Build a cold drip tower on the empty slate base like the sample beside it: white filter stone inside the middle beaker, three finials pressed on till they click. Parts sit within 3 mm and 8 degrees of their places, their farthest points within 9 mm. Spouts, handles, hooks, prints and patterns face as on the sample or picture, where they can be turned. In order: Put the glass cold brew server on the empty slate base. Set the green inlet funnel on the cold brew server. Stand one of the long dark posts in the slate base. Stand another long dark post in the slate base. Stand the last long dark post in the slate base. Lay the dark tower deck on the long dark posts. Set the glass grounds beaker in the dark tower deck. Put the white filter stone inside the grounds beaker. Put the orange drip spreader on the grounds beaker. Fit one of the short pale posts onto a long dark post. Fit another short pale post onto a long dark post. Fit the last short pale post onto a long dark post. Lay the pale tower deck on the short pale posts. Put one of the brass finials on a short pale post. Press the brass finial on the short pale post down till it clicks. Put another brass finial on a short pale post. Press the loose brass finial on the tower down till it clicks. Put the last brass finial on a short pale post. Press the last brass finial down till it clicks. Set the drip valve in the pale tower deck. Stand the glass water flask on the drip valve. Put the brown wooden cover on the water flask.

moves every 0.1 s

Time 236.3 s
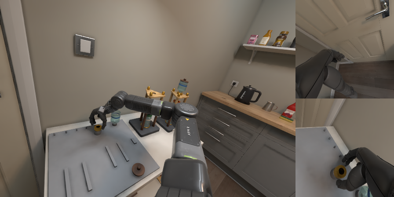C522 R454607382499600500408500539052t515513625i524580626m507580626r490540566l479539559e552550353 L389527251500600500592500461096t515512623i521394624m504394625r487393622l472396602e412531182 E432517

R500506498501500500500
hold
hold
R501498499
Rt500503500i500497500m500496500
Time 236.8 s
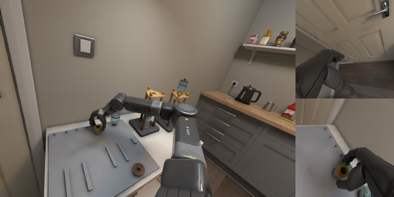C522 R454609382500600500408499539052t515513625i524580626m507580626r490540566l479539559e552550353 L390527251500600500592500461096t515512623i521394624m504394625r487393622l472396602e412531182 E432517

Rt500505500i500495500m500494500
Rt500505500i500495500
Rt500505500i500494500m500494500
Rt500505500i500494500m500494500
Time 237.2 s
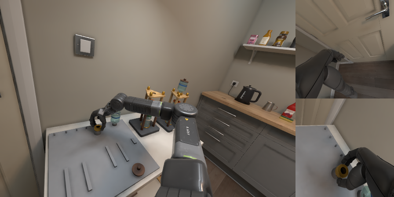C522 R454609382500600500408499539041t515518625i524574626m507574626r490540566l479539559e552550353 L389527251500600500592500461096t515512623i521394624m504394625r487393622l472396602e412531182 E432517

Rt500505500i500494500m500494500
Rt500505500i500494500m500494500
Rt500501499i500498499m500498499
Rt501506498i500497499m499497498r500500499
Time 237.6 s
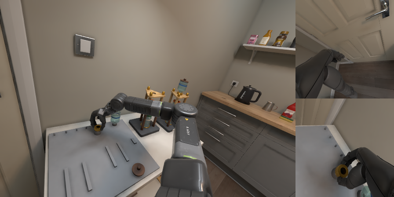C522 R454608382499600500408499539034t515520625i524569626m507569626r490540566l479539559e552550353 L389527251500600500592500461096t515512623i521394624m504394625r487393622l472396602e412531182 E432517

Rt501512498i499495499m499495498r500500497l500501498
R501497499t501515497i499493499m500493498l501500497
R501490499m500493498r500500497l501500497
R501481499i499493498m500492497r500500497l501500498
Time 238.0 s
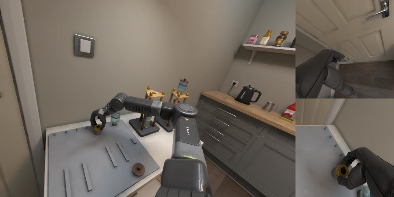C522 R454608382500600500408500539032t515522624i524569626m506569626r490540563l479539557e552550352 L390527251500600500592500461096t515512623i521394624m504394625r487393622l472396602e412531182 E432517

R501473499r500500497l500500498
R502469499r500500497l500500498
R508463502
R514457506m500493498r500501497l500501498
